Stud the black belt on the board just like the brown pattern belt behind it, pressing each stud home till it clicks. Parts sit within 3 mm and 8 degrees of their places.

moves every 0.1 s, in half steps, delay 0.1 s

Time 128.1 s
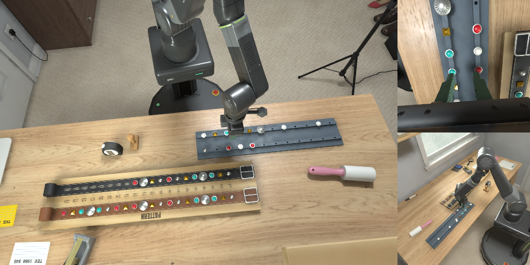C564 R524714349500600500509500400033e508577396

R585526542
R563538531
R534542518
R514528508
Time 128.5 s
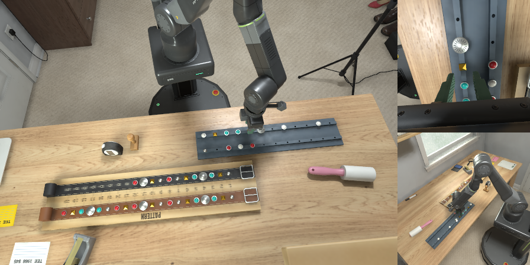C564 R538722356500600500509500400033e519582397

hold
hold
hold
hold
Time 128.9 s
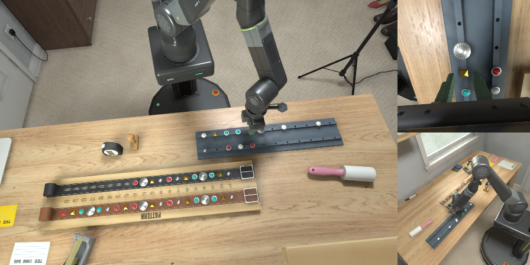C564 R539723356500600500509500400033e520583396

hold
R496498501
R494498499
hold
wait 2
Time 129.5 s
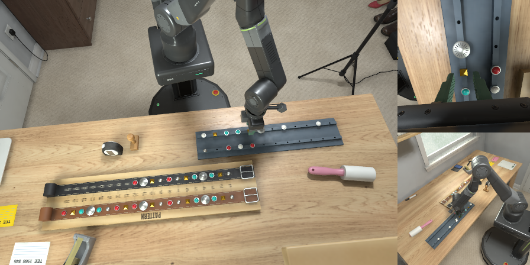C564 R538723356500600500509500400033e520583396

R498512502
R498524502
R498524502
R498516500
hold
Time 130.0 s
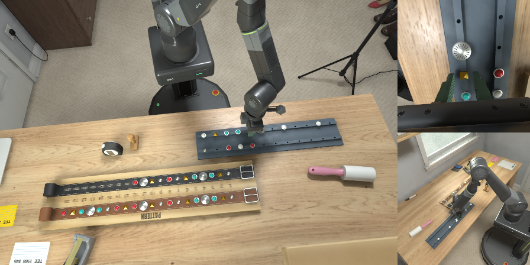C564 R538727356500600500509500400033e522586394

hold
R498498502500500500468
hold
hold
hold
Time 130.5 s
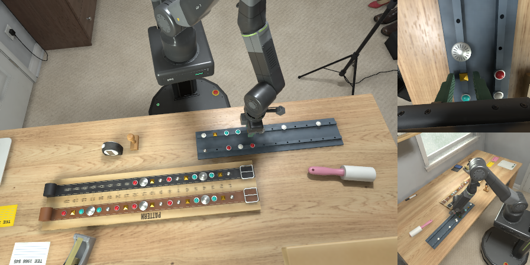C564 R538728356500600500509500400029e522586394

hold
hold
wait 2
R498484502
R496466501
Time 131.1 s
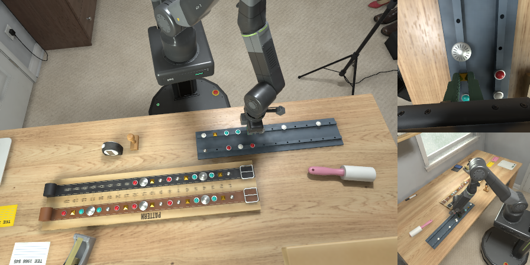C564 R538727356500600500509500400014e522585394

R481448493
R461440485
R434448471
R412466463
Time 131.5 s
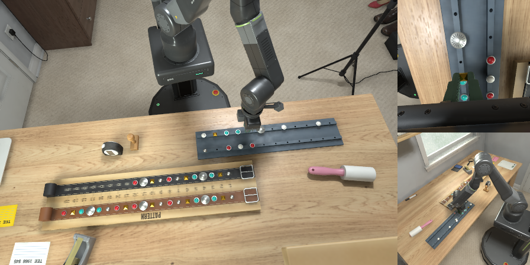C564 R530716352500600500509500400014e512578397

R399484457
R396494456
R396496456
R396498456
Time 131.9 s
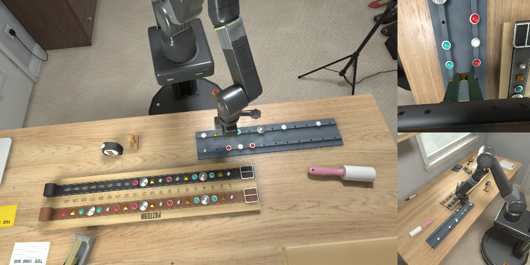C564 R509714343501600501509501400014e500576391

R396498456
R396500456
R397500458
R397498458
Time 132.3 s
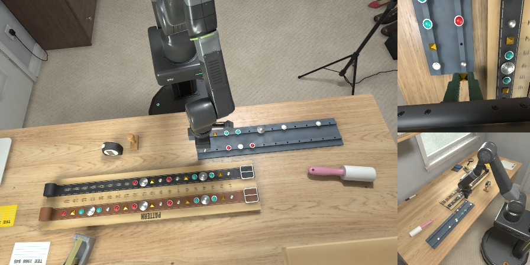C564 R487714333501600500509500400014e488578384

R397498458
R398498455
R398500455
R398500455
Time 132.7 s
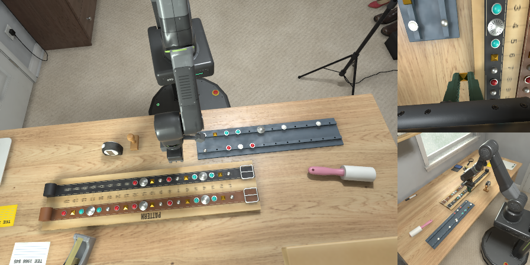C564 R465714323501600500509500400014e475581377

R399498457
R399498457
R399500457
R399502457
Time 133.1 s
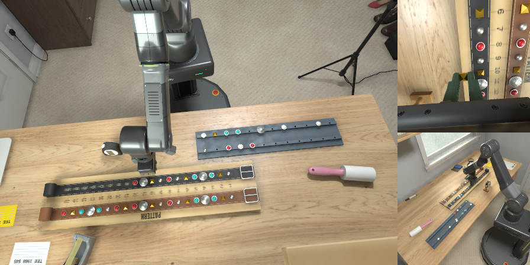C564 R443714313501600500509500400014e463586371

R399508457
R405516458
R430528470
R456534482
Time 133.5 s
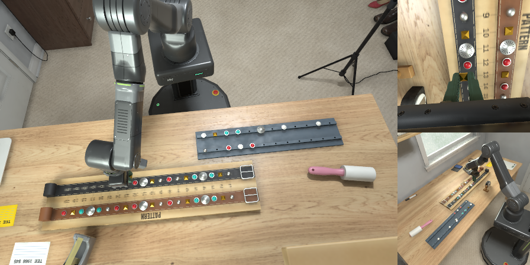C564 R423717305501600501509501400014e452594365

R481524493
hold
R500498502
hold
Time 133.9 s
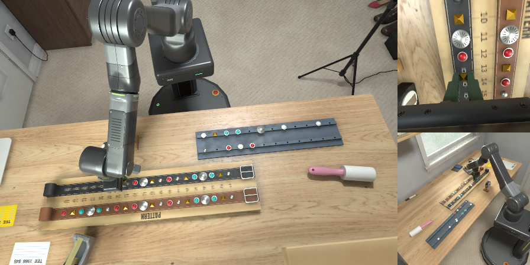C564 R421721304500600500509500400014e450597363

hold
R502498502
R504498501
R507498503
hold
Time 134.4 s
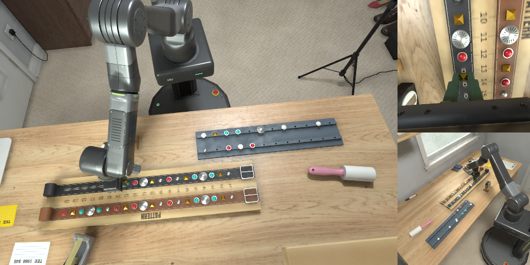C564 R421721304500600500509500400014e450597363

hold
hold
R500510502
R500520502
R502520502
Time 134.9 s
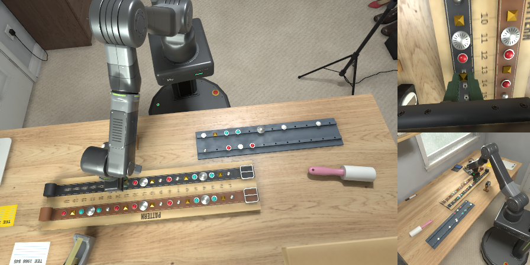C564 R421723304500600500509500400014e450599362

R502512502
R500508502
R500508502
R502508502
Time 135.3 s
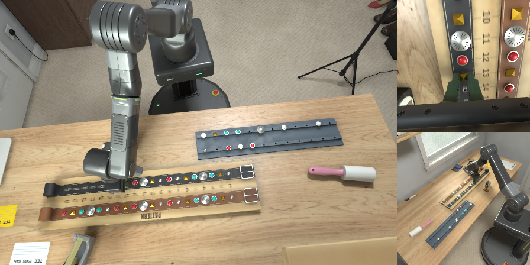C564 R421726304500600500509500400014e450600361

R502506502
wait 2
R502502502500500500514
R502498502500500500519
hold
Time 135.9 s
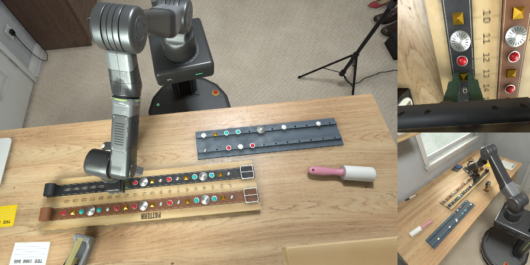C564 R421726303500600500509500400014e450600361

hold
hold
R500494502
R500482502
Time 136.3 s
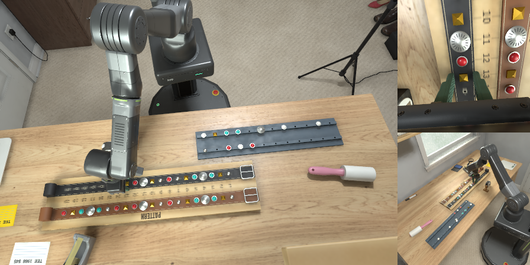C564 R421726303500600500509500400033e450600361

R505466503
R522452508
R543446514
R571456524
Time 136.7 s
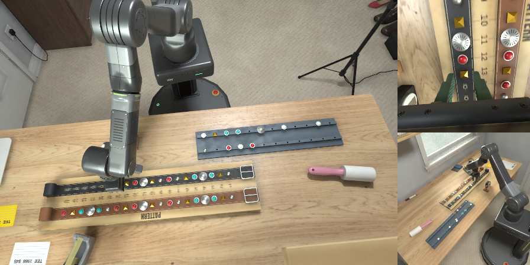C564 R424719304500600500509500400033e453594365

R591472530
R603486532
R605494532
R604498534
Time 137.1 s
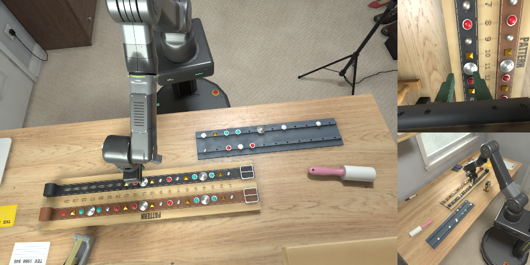C564 R443714310500600500509500400033e465586371

R604498534
R604498534
R603498532
R603500532
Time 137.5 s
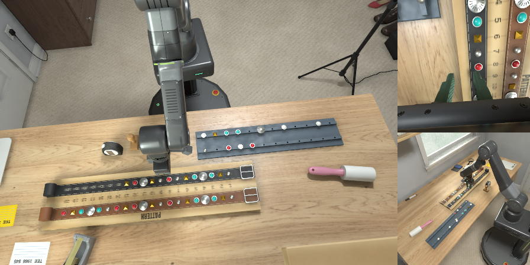C564 R466714317500600500509500400033e478582375

R603498532
R604498534
R604498534
R603500532
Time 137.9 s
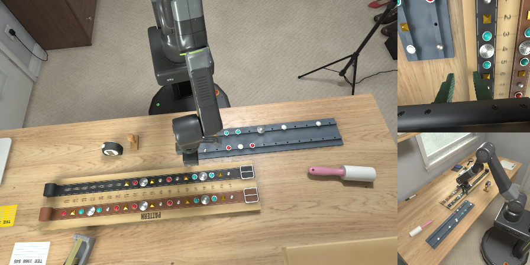C564 R488714324499600500509500400033e490581381

R603498532
R601498532
R601498532
R601500532
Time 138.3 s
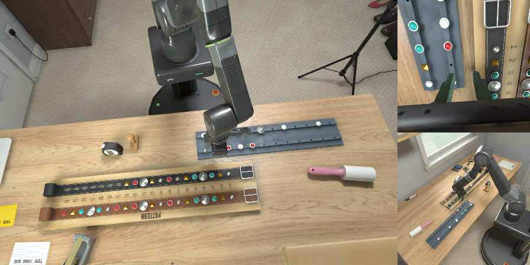C564 R510713331499600500509500400033e502580386

R601504532
R601514532
R595524530
R567536522
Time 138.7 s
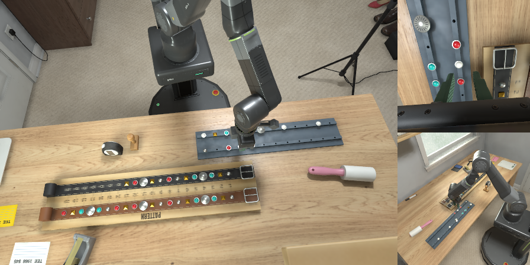C564 R532716338499600500509500400033e514584390

R539542513
R513528506
R503508504
hold
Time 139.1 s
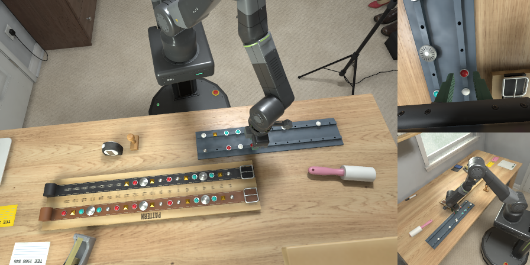C564 R540723340500600500509500400033e519588389

hold
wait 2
R496498501
R494500499
hold
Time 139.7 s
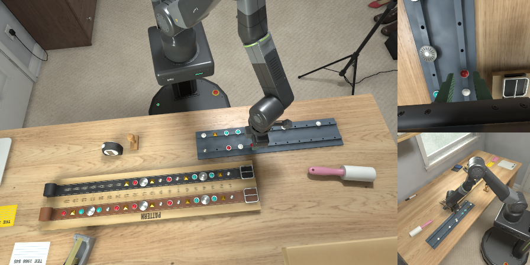C564 R540722340500600500509500400033e519588388

R496498501
hold
hold
R498512502
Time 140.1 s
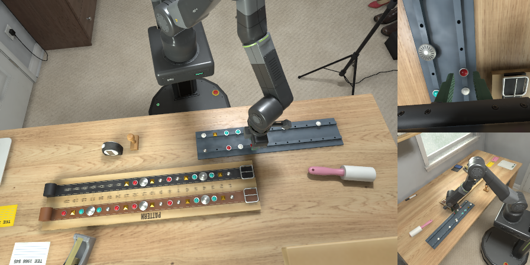C564 R539723340500600500509500400033e519588388

R498524502
R498526500
R498516500
R498506502
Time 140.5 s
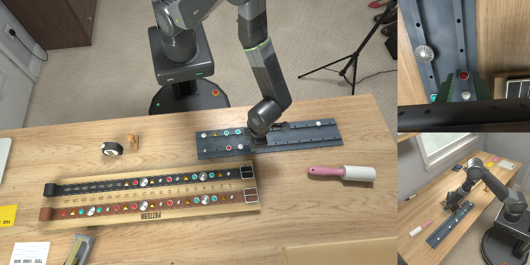C564 R539727340500600500509500400033e521591386

hold
hold
R498498500500500500467
hold
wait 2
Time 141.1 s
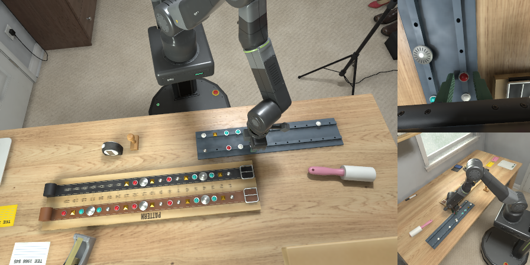C564 R539728340500600500509500400033e521591386

hold
hold
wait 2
R498484502
R496466501
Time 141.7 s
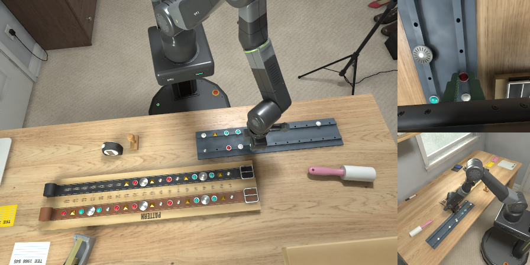C564 R539727340500600500509500400018e520590387

R479448496
R457440489
R427448481
R404466473
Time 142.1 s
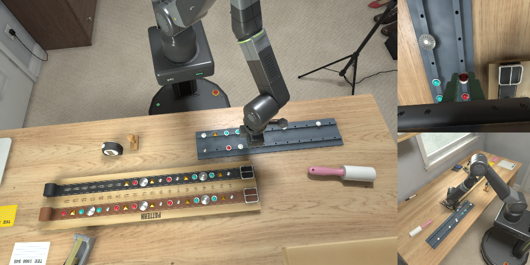C564 R531716337500600500509500400018e512583389

R391484469
R389494469
R389498469
R389498471
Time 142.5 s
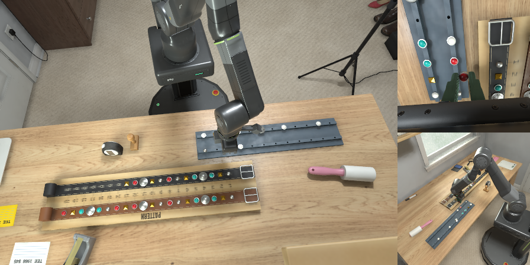C564 R508714330500600500509500400018e499580384

R389498471
R389498469
R391498469
R391500471
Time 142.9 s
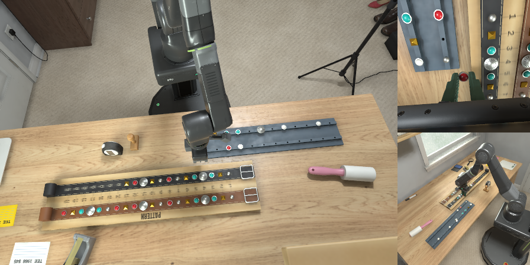C564 R484714324500600500509500400018e486581379

R391500469
R389498469
R389498471
R391498471
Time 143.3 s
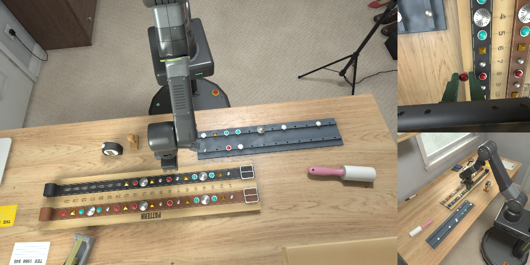C564 R460714317500600500509500400018e473583374

R391500471
R391500469
R391498469
R391500471
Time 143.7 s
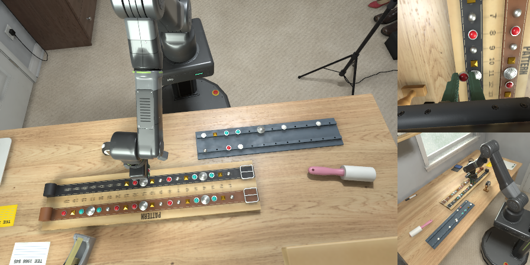C564 R436714310500600500509500400018e459588369

R393508471
R397516472
R421528480
R451534489
